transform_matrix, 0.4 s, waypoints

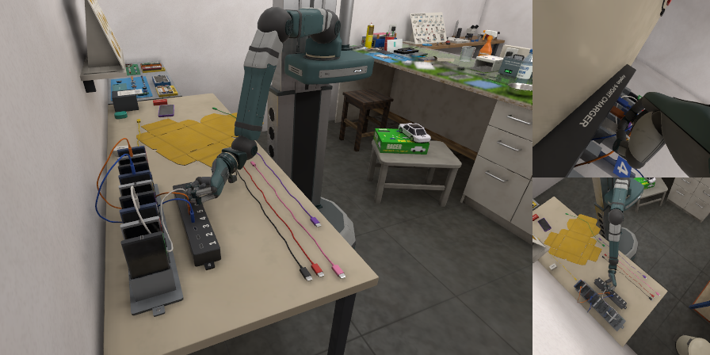R 451 -619 70, -5 -98 -21, 100 -5 1, 0, tips 15 40 107, 19 53 110, 7 45 62. Base. Camera 1192 -692 556, -79 33 -51, 38 92 0
matrix: 0.017 0.999 -0.049 0.451 0.209 -0.051 -0.977 -0.619 -0.978 0.006 -0.209 0.070; gripper: 0.000; thumb: 0.015 0.040 0.107; index: 0.019 0.053 0.110; middle: 0.007 0.045 0.062
base: 0.000 0.000 0.000

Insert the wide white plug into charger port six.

matrix: 0.010 0.999 -0.051 0.450 0.216 -0.052 -0.975 -0.618 -0.976 -0.002 -0.216 0.060; thumb: 0.023 0.068 0.082; index: 0.026 0.026 0.082
